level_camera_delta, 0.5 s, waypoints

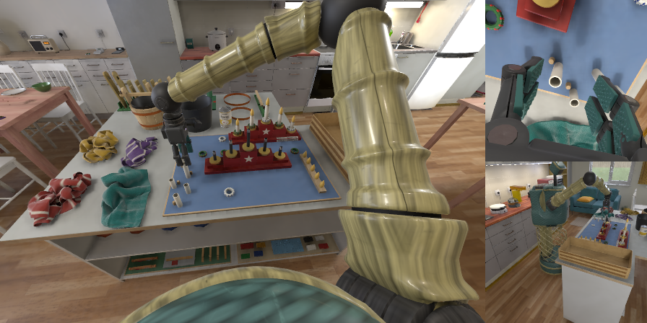R -226 446 512, 0 100 0, 11 0 -99, 66. Base. Head -20 43. Camera 592, 0 68 73, 100 0 0

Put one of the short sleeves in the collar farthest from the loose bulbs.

R438549455500500500500 B500500500
